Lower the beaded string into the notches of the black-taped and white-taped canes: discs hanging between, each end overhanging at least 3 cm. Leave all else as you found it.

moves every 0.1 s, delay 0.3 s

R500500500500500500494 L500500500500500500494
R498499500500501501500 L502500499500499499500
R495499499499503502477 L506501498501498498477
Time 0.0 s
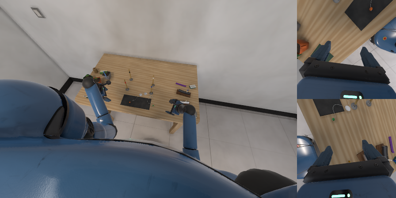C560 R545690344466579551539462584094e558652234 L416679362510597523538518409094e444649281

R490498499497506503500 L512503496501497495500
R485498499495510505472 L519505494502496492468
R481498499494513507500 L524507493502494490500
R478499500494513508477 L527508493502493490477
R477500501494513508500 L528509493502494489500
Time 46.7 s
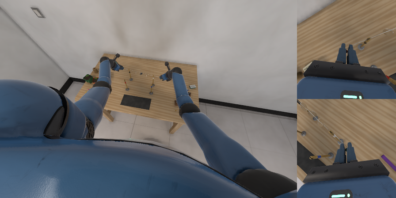C560 R530676410465579551583500556010e554620301 L436677440531578555566524428010e436615332

hold
hold
hold
hold
hold
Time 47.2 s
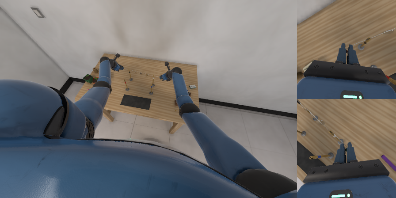C560 R530676410465579551583500556010e554620301 L436677440531578555566524428010e436615332

hold
hold
hold
hold
hold
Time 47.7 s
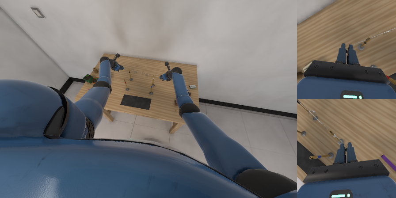C560 R530676410465579551583500556010e554620301 L436677440531578555566524428010e436615332

hold
hold
hold
hold
hold
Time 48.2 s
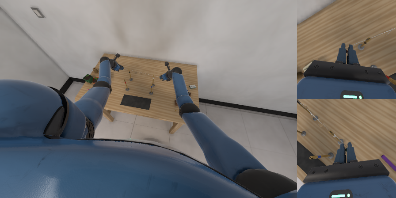C560 R530676410465579551583500556010e554620301 L436677440531578555566524428010e436615332

hold
hold
hold
R500502500 L500502499
R499505500 L501504499
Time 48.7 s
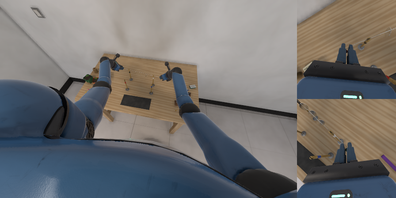C560 R530676410465579551583500556010e554620301 L436677440531578555566524428010e436615332

R498507500 L502507499
R498508500 L502508499
R498506501 L502506499
R499504500500500500518 L501504499500500500518
hold
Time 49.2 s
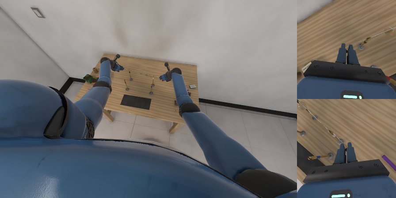C560 R530678410465579551583500556010e554619301 L437678440531578555566524428010e436615332

R500501499 L500500500
hold
hold
hold
R500499500 L500499499
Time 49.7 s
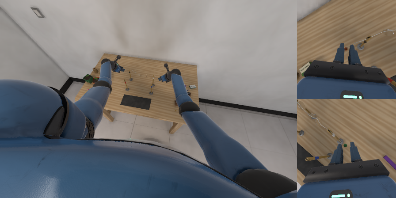C560 R529680410465579551583500556028e554618302 L437681440531578555566524429025e437614332

R502495497 L498495497
R505489493 L496489494
R509480488 L492480488
R513472484500500500511 L488473484500500500511
R515468482 L485468484
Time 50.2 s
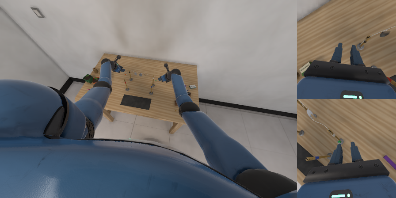C560 R529680410465579551583500556028e554619301 L437680439531578555566524428028e437616331

R516466482500500500518 L484466486500500499518
R516469485 L485470490
R513474489499500500519 L487475493500500500519
R509482493 L491482496
R506489496 L494489497
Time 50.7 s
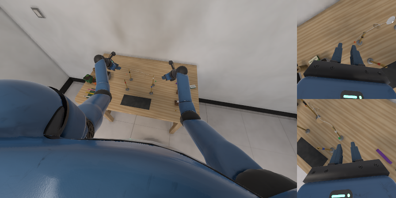C560 R536665402466579551583500556028e557629292 L430665432531578555566524429028e435624324

R503495498 L497494499
hold
hold
hold
hold
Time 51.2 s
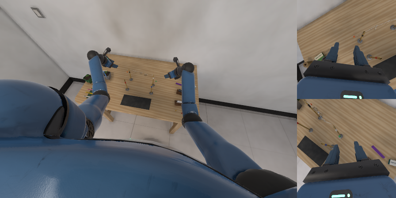C560 R541656398466579551583500556047e559630291 L426657430531578555566524429047e433624323

hold
hold
hold
hold
hold
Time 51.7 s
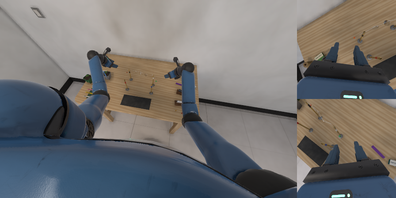C560 R541656398466579551583500556047e559630291 L426657430531578555566524429047e433624323

hold
hold
hold
hold
hold
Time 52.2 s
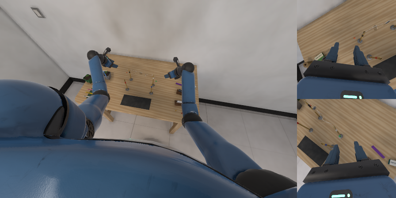C560 R541656398466579551583500556047e559630291 L426657430531578555566524429047e433624323

hold
hold
hold
hold
hold
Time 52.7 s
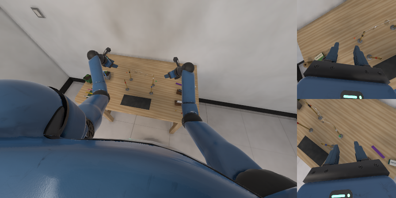C560 R541656398466579551583500556047e559630291 L426657430531578555566524429047e433624323

hold
hold
hold
hold
hold
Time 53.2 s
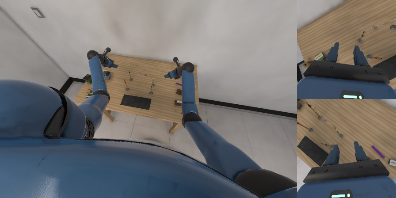C560 R541656398466579551583500556047e559630291 L426657430531578555566524429047e433624323

hold
hold
hold
hold
hold
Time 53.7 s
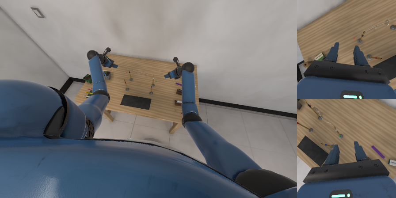C560 R541656398466579551583500556047e559630291 L426657430531578555566524429047e433624323

hold
hold
hold
hold
hold
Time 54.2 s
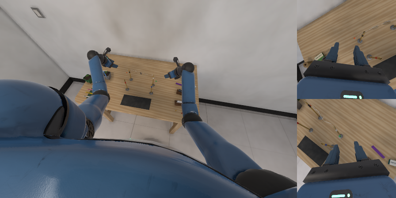C560 R541656398466579551583500556047e559630291 L426657430531578555566524429047e433624323

hold
hold
hold
hold
hold
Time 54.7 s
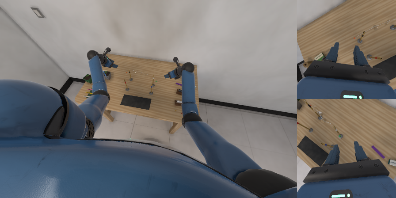C560 R541656398466579551583500556047e559630291 L426657430531578555566524429047e433624323

hold
hold
hold
hold
hold
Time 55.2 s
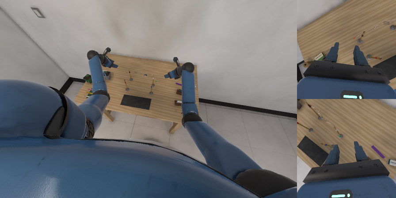C560 R541656398466579551583500556047e559630291 L426657430531578555566524429047e433624323

hold
hold
hold
hold
hold
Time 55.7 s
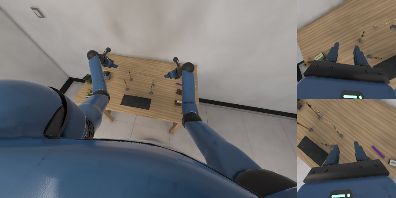C560 R541656398466579551583500556047e559630291 L426657430531578555566524429047e433624323

hold
hold
hold
hold
hold
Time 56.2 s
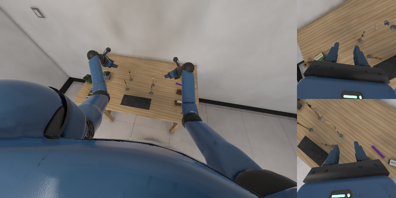C560 R541656398466579551583500556047e559630291 L426657430531578555566524429047e433624323

hold
hold
hold
hold
hold
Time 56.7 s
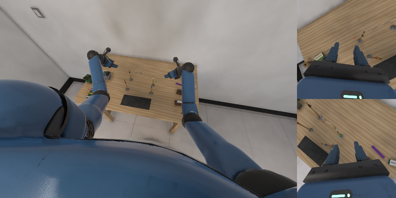C560 R541656398466579551583500556047e559630291 L426657430531578555566524429047e433624323

hold
hold
hold
hold
hold
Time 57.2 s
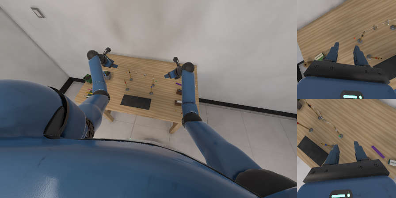C560 R541656398466579551583500556047e559630291 L426657430531578555566524429047e433624323

hold
hold
hold
hold
hold
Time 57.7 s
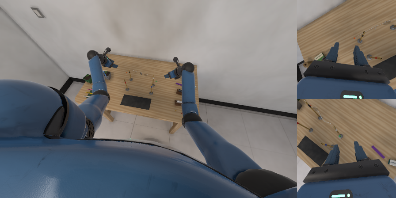C560 R541656398466579551583500556047e559630291 L426657430531578555566524429047e433624323

hold
hold
hold
hold
hold
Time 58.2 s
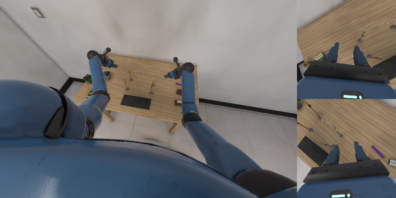C560 R541656398466579551583500556047e559630291 L426657430531578555566524429047e433624323

hold
hold
hold
hold
hold
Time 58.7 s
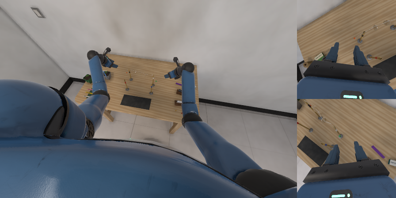C560 R541656398466579551583500556047e559630291 L426657430531578555566524429047e433624323

hold
hold
hold
hold
hold
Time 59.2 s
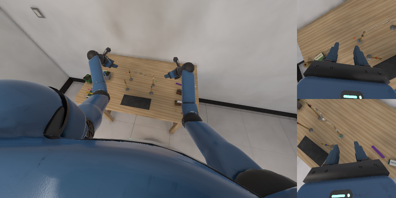C560 R541656398466579551583500556047e559630291 L426657430531578555566524429047e433624323

hold
hold
hold
hold
hold
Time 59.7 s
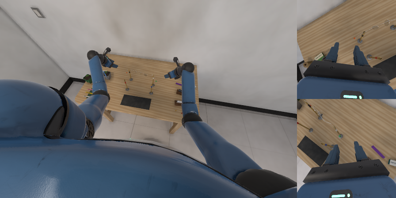C560 R541656398466579551583500556047e559630291 L426657430531578555566524429047e433624323

hold
hold
hold
hold
hold
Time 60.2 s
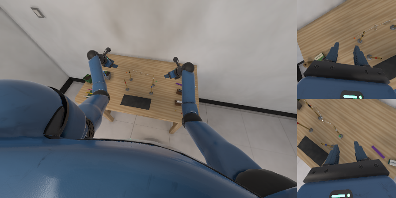C560 R541656398466579551583500556047e559630291 L426657430531578555566524429047e433624323

hold
hold
hold
hold
hold
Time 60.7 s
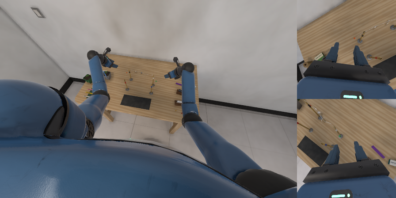C560 R541656398466579551583500556047e559630291 L426657430531578555566524429047e433624323

hold
hold
hold
hold
hold
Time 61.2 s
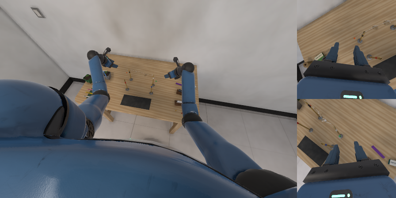C560 R541656398466579551583500556047e559630291 L426657430531578555566524429047e433624323

hold
hold
hold
hold
hold
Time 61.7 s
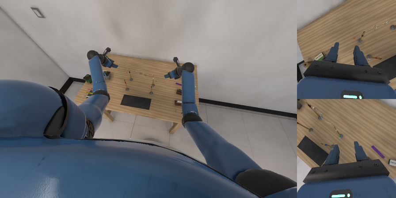C560 R541656398466579551583500556047e559630291 L426657430531578555566524429047e433624323

hold
hold
hold
hold
hold
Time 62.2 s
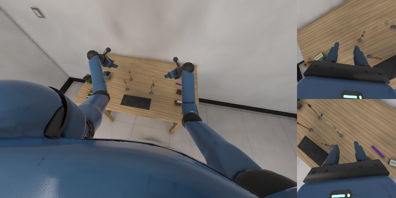C560 R541656398466579551583500556047e559630291 L426657430531578555566524429047e433624323

hold
hold
hold
hold
hold
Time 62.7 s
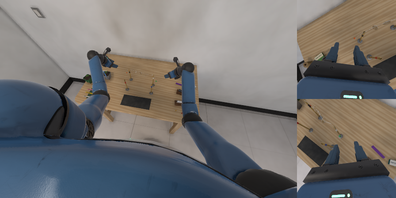C560 R541656398466579551583500556047e559630291 L426657430531578555566524429047e433624323

hold
hold
hold
hold
hold
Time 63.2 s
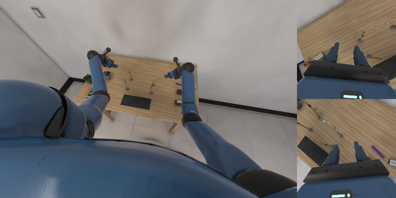C560 R541656398466579551583500556047e559630291 L426657430531578555566524429047e433624323

hold
hold
hold
hold
hold
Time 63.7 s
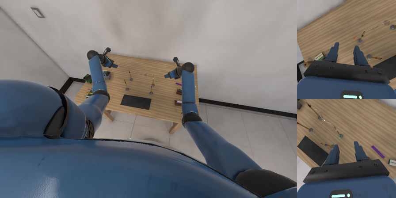C560 R541656398466579551583500556047e559630291 L426657430531578555566524429047e433624323

hold
hold
hold
hold
hold
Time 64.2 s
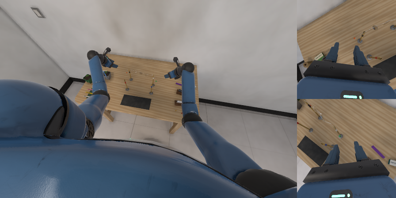C560 R541656398466579551583500556047e559630291 L426657430531578555566524429047e433624323

hold
hold
hold
hold
hold
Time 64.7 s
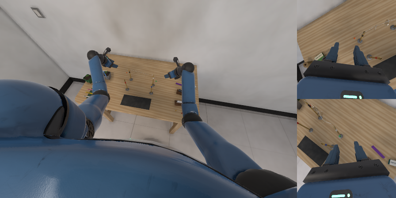C560 R541656398466579551583500556047e559630291 L426657430531578555566524429047e433624323

hold
hold
hold
hold
hold
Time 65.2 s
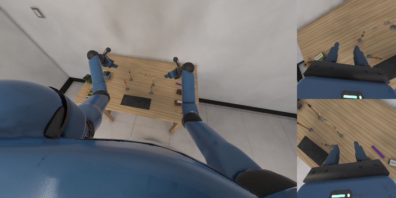C560 R541656398466579551583500556047e559630291 L426657430531578555566524429047e433624323

hold
hold
hold
hold
hold
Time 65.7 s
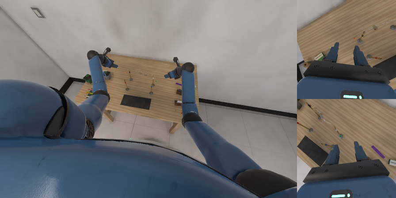C560 R541656398466579551583500556047e559630291 L426657430531578555566524429047e433624323

hold
hold
hold
hold
hold
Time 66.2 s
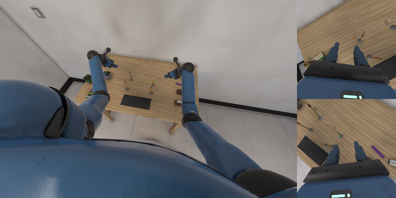C560 R541656398466579551583500556047e559630291 L426657430531578555566524429047e433624323

hold
hold
hold
hold
hold
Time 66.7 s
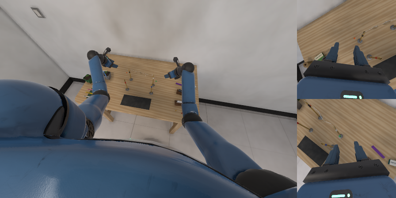C560 R541656398466579551583500556047e559630291 L426657430531578555566524429047e433624323

hold
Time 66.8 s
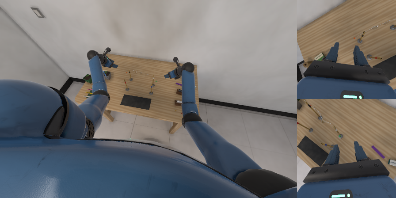C560 R541656398466579551583500556047e559630291 L426657430531578555566524429047e433624323

hold
hold
hold
hold
hold
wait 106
done
